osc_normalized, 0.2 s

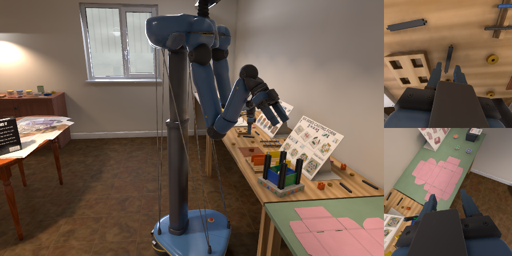R 463 -436 1257, 61 -35 -71, -50 -87 0, 60. L 274 601 856, -1 0 -100, 11 -99 0, 32. Base. Camera 429 -1400 1523, -29 90 -31, 95 31 1

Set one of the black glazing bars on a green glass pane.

[0.000, 0.000, 0.000, 0.000, 0.000, 0.000, -0.28, 0.008, -0.002, -0.059, 0.000, 0.000, 0.000, 0.32, 0.000, 0.000, 0.000]
